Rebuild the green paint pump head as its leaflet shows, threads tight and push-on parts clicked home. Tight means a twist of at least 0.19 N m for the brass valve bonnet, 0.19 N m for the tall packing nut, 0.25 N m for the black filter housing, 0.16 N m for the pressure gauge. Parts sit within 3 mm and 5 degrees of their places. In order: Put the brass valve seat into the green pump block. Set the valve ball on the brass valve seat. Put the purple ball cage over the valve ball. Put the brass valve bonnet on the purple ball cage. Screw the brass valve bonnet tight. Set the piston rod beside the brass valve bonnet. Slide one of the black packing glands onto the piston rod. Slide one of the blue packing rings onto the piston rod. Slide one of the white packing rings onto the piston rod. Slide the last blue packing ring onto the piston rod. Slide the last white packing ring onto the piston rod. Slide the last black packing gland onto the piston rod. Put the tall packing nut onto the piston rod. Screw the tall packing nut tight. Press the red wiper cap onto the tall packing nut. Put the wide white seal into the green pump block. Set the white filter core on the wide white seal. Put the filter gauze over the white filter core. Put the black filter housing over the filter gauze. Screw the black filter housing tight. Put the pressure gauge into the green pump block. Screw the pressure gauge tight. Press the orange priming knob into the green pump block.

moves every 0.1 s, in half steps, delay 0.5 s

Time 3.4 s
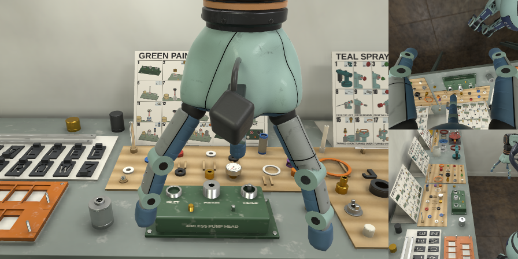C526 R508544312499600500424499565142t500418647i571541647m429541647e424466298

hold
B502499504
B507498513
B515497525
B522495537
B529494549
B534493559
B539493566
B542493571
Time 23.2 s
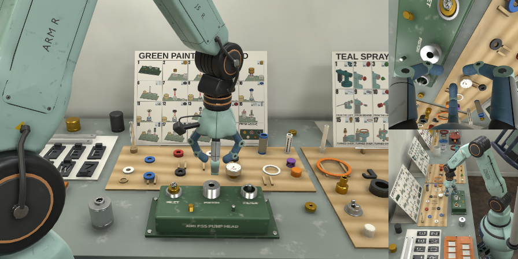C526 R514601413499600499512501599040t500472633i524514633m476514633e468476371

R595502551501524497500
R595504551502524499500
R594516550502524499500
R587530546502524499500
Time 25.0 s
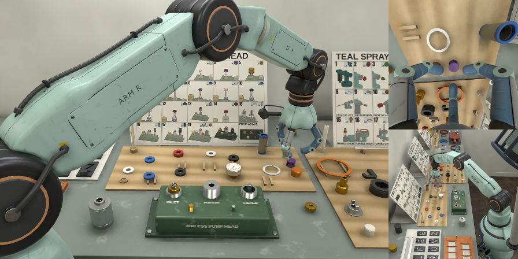C526 R567612442500600500559500581040t500472633i524514633m476514633e503520390

Rt500502500i495498500m505498500
R500500500t500503500i495497500m504497500
Rt500504500i496497500m504497500
Rt500504500i496497500m504497500
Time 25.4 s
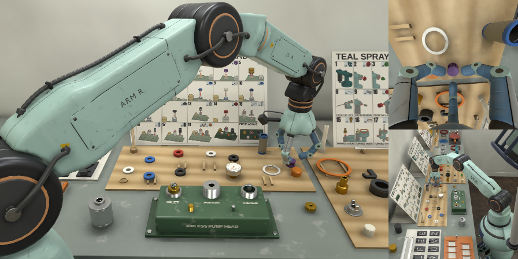C526 R567618443500600500559500581030t500478633i521511633m479511633e505524392

Rt500502500i498499500m502499500
Rt500502498i496498497m504498497
Rt500503497i495497496m505497496
hold
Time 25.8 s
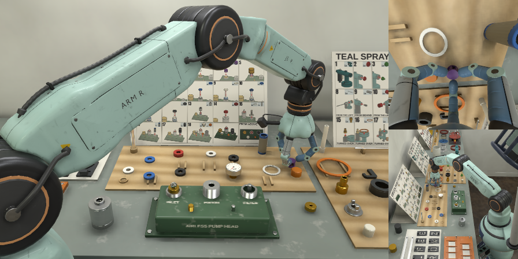C526 R567619443500600500559500581020t500481633i515509633m485509633e505524392

Ri494497496m506497496
Rt500504497
Ri493496495m507496495
R499498498t500505497i492496495m508496495
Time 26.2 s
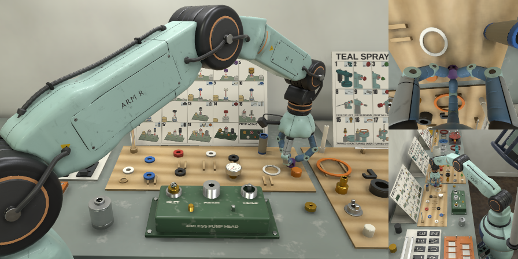C526 R567619443500600500559500581018t500482633i514508633m486508633e505524392

R487478494i491495494m509496494
R473456486t500506496
R443450470i490495493m510495493
R419458457
R408466449498500501500
R407472448
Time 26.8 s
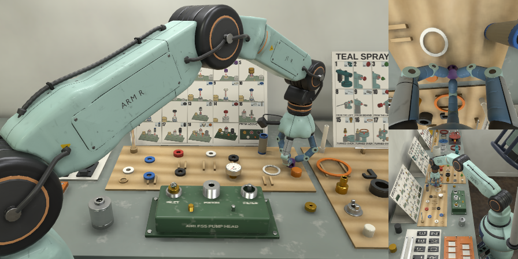C526 R567618443500600500559500581018t500482633i514508633m485508633e504524392

R405474449
R405474449
R405474449
R406474450
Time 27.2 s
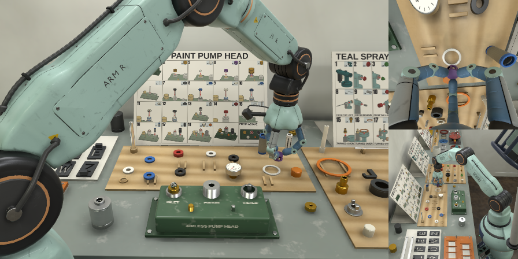C526 R551608434500600501559499581018t500482633i514508633m485508633e493501386

R405474449
R405474449
R406474450
R404474450
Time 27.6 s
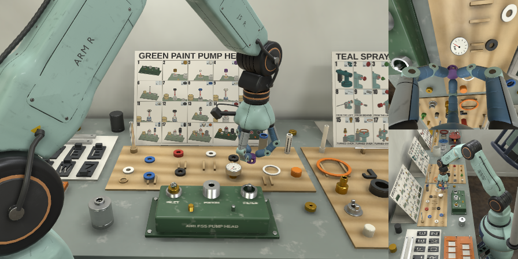C526 R533603423501600501559499581018t500482633i514508633m485508633e482488380

R404478447
R409486451
R428502461
R454518476
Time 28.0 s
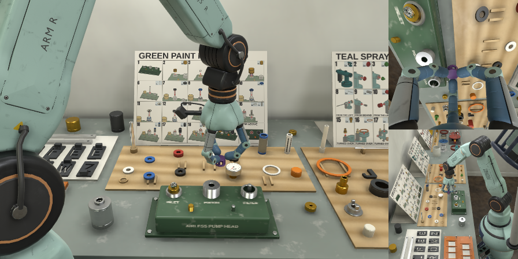C526 R510596410501600501559499581018t500482632i514508633m485508633e464473367

R478516490
R495506499
hold
hold
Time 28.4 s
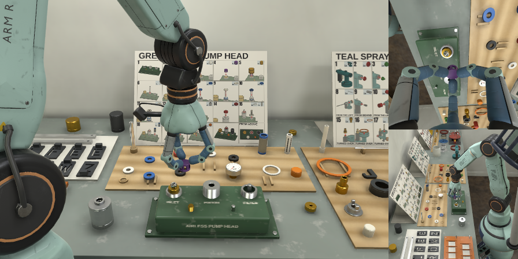C526 R491594399501600500559499581018t500482632i514508633m485508633e451467356

hold
hold
hold
R500514500502500499500
R499526503
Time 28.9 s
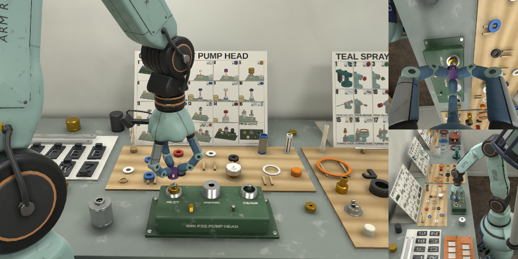C526 R488596398500600500559500580018t500482632i514508633m485508633e450467356

R499524503501500497500
R500518500
R499518498
R500518500
hold
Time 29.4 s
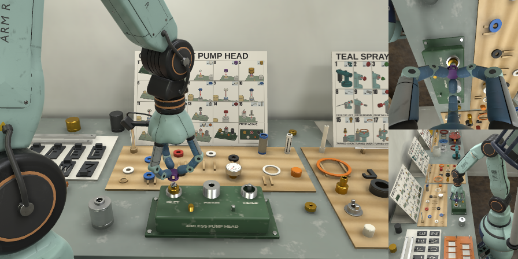C526 R488599398500600501559499580018t500482633i514508633m485508633e452468358

R500504500
hold
hold
hold
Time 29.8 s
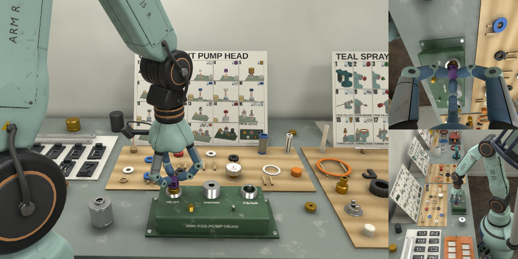C526 R488603398501600501559499580018t500482633i514508633m485508633e454469361

R500500500t500503499i495497497m506498497
R500498500t500501500i499500500m501500500
Rt500498500i502501500m498501500
R499494503t500495500i504502500m496502500
R493474508503500501500t500489500i511506500m489506500
R482454520t500485504i520511509m481511509
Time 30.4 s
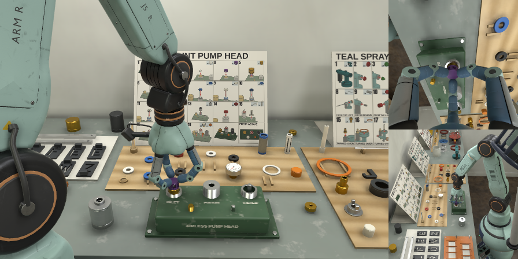C526 R488603398501600501559499580018t500482632i514508633m485508633e454469361

R461454544503502501500t500484509i518511510m482511510
R443468568t500488509
R434484582502502503500m495503503
R431496584504502502500m499501501
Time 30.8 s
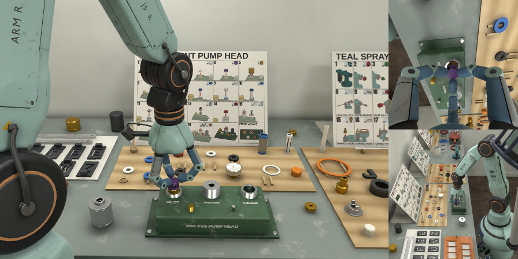C526 R488602399501600501559499580023t500479633i516509633m483509633e452468359

R431500584504502502500t500499501
R428502583504502502500t500499500
R428502583504502502500t500499500
R429502585505502504500
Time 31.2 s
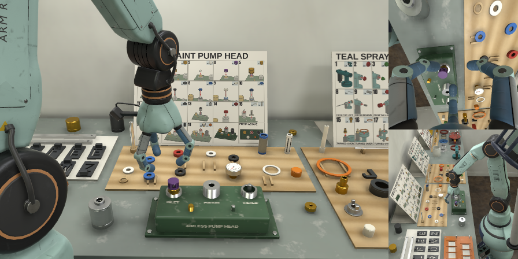C526 R480594408501600502560497580062t500462640i534520642m466520642e448467356

R430500582505502504500
R430500582504502502500
R429502585504502502500
R429502585504502502500
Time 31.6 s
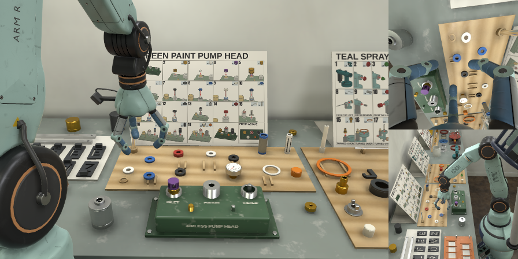C526 R463593428501600504562496579065t500460643i535521643m464520643e446470366

R431502584504502502500
R430502582504502502500
R430502582504502502500
R430502582504502502500
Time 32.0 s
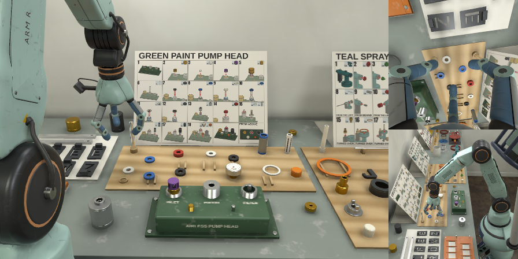C526 R447593446500600506563495578066t500459643i535521643m465520643e443475377

R433502583504502502500
R431502584506502503500
R430500582
R432500581504502502500
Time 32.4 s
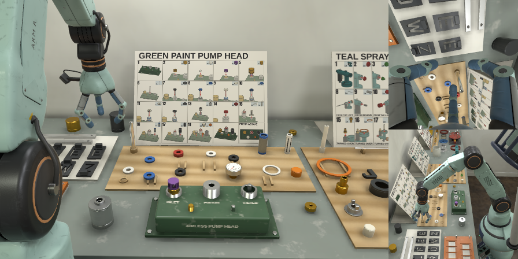C526 R432593464499600508564495577066t500459643i535521643m465520643e437483389

R432506581504502502500
R432514581504502502500
R438534573504502502500
R450556561505502501500
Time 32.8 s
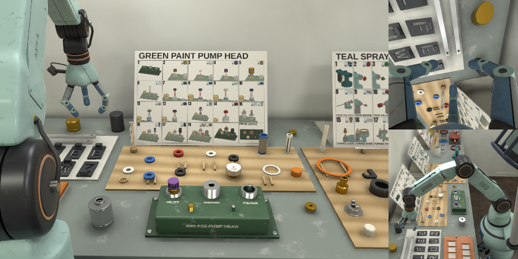C526 R418594480498600510565494576066t500459643i535521643m465520643e432491397

R469566539
R487560517
R499534505
R501512502
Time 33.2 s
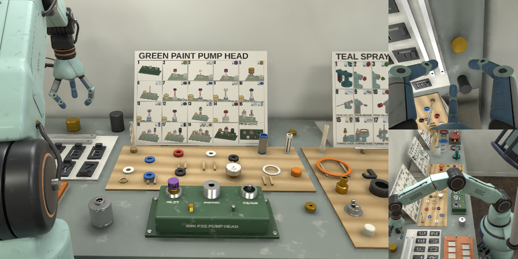C526 R402595497497599511566494575066t500459643i535521643m465520643e424507409

R502502499
hold
hold
hold
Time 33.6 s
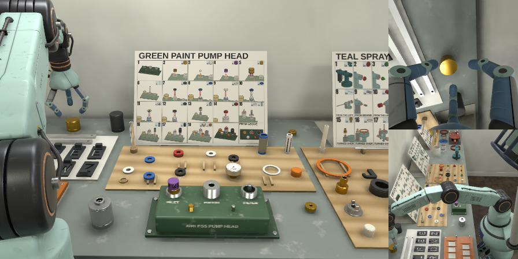C526 R395607506497599513567493574066t500459643i535521643m465520643e419524416

hold
R503500494
R506500487
R506498490
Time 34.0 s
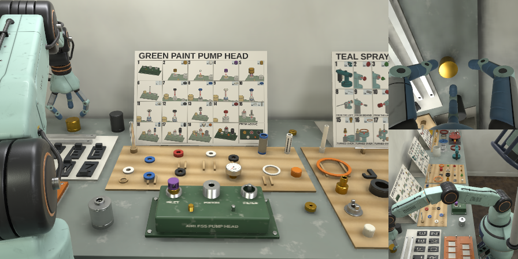C526 R395609506497599513567492574066t500459643i535521643m465520643e419524417

hold
hold
hold
hold
R500520500t500504495i496497494m504498494
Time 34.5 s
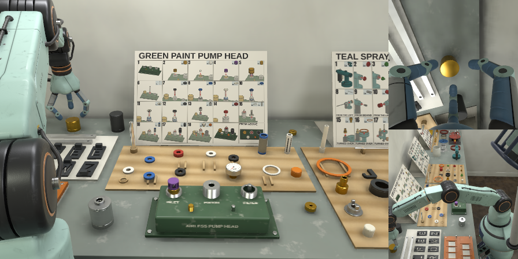C526 R396609505497599513567492574066t500459643i535521643m465520643e420521416

R500538500t500505494
R501540502t500505494i496497494m504498494
R500532500t500503496i496498494m504498494
R500518500i496498495m504497495
Ri496498497m504497497
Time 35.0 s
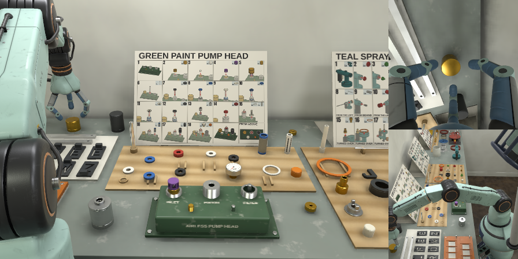C526 R396609504497599513567492574066t500459643i535521643m465520643e420522416

R500502500t500501499i496498499m504497499
R500502500t500503498i495497500m504498500
R500504500t500504498m505497500
Rt500504498i495497500m501500500
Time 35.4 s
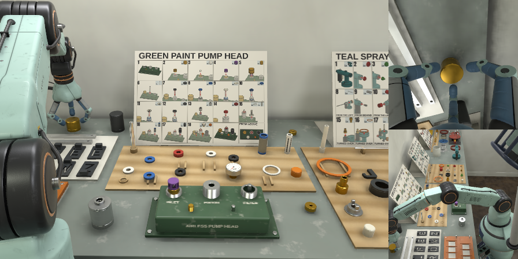C526 R396617504497599513567492574052t500465636i529517635m471517635e420525417

Rt500504499i500500499
R499504498t500501500i497498498m504498498
Rt500504498i492496495m510494495
R500504500t500507497i486492493m514492492
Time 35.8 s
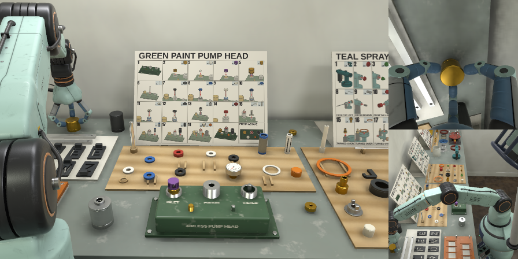C526 R396617504497599513567492574045t500467635i525515633m474515633e420525417

Rt500508497i486492493m514492492
Rt500508497
hold
hold
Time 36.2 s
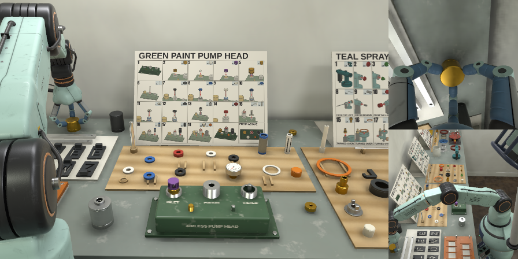C526 R396618504497599513567492574042t500470633i524514632m475514633e420525417

R502472499
R502438496
R508408490500498500500
R517396478
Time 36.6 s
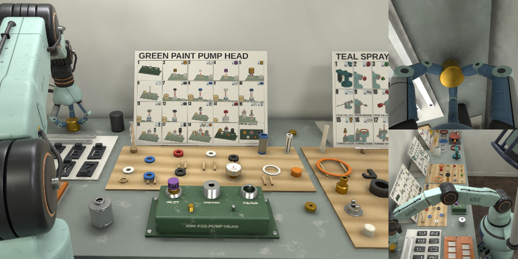C526 R396618504496599513567493574039t500470633i523513631m477513632e420525417

R533402462500498500500
R548420444
R560450428500498500500
R568476419
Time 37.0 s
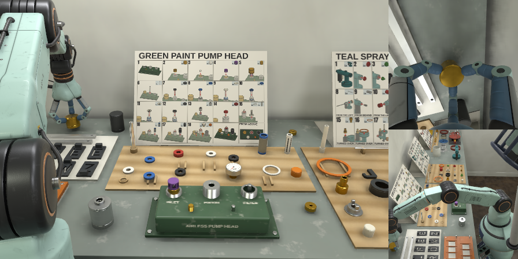C526 R396612504496599513567493574039t500470634i522512632m477513632e420522416

R571490415497498499500t500509495i489494494
R572494414497498499500
R572496414
R572496414499498498500
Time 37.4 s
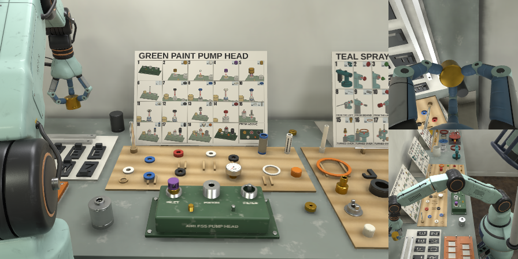C526 R403592496496599514566492575039t500470634i522512632m477513632e425504407

R572496414499496498500
R572494414
R573494416
R575496414497498499500
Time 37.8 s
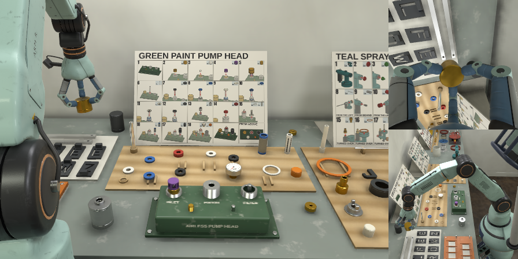C526 R419589478496599514565492576039t500470633i522512632m477513632e433487393

R572496414
R572496414
R572496417499498498500
R572496417
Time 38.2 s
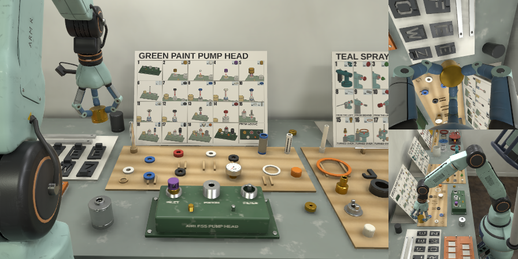C526 R437588457496599514563492577039t500470633i523512632m477513632e441474376

R572496414497498499500
R573496416497498499500m512492493
R575496414497498499500
R573496416499498498500
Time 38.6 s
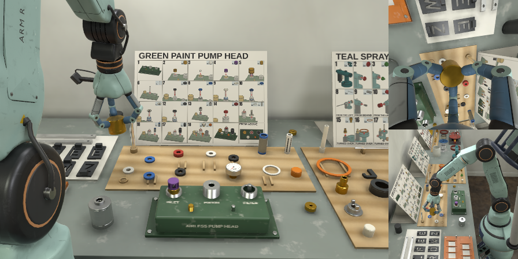C526 R453588439495599514562492578039t500470633i523512632m477513632e445469363

R573500416499498498500
R570506418497498499500
R554520438
R537530460
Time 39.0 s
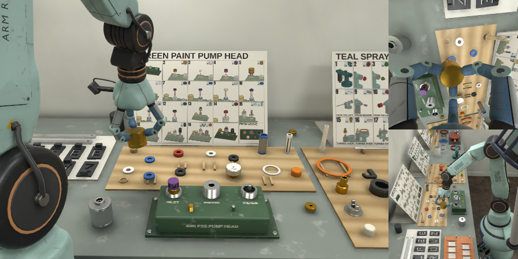C526 R469587420495599514561492579039t500470633i523512632m477513632e445466353

R518520483
hold
R500498500
R500500500499500498500
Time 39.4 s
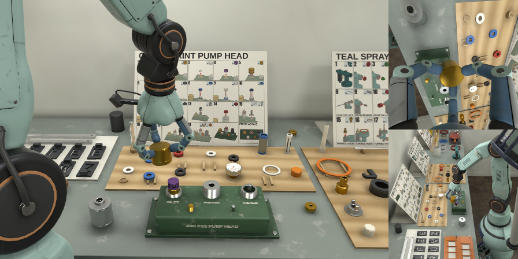C526 R484588402494599514560492580039t500470633i522512632m477513632e446465349

hold
R500498500
hold
hold
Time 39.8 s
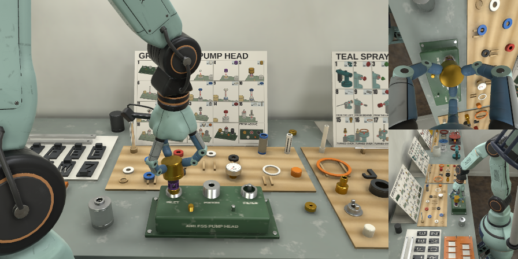C526 R488592399494599513560493580039t500470633i522512632m477513632e448466351

hold
R502498499506500506500
R502498499511498510500i489495494m511492494
R503498498512498512500
R503498501512500512500
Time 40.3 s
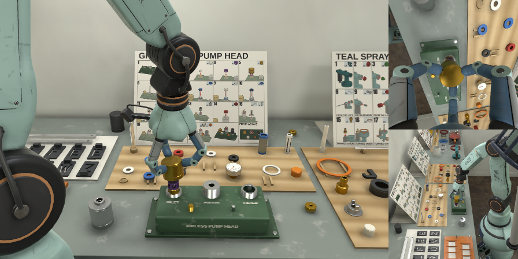C526 R488592399495599513560493580039t500470633i522512632m477513632e448466351

hold
hold
hold
hold
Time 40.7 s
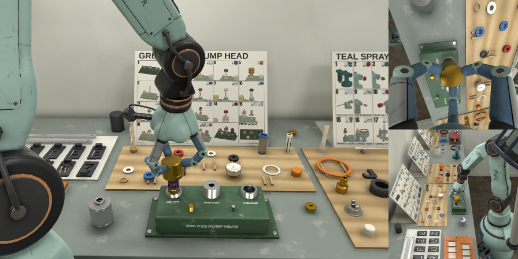C526 R488592399490598518559492580039t500470633i522512632m477513632e449466351

R502498499
hold
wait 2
R500510500502500499500
R500520500
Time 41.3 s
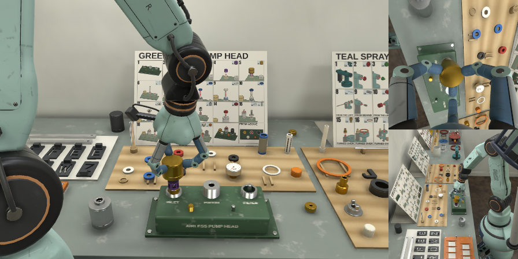C526 R488592399486597522560491580039t500470633i522512632m477512633e450466352

R500520500
R499516498
R499522498
R499530498t500510495i490494495
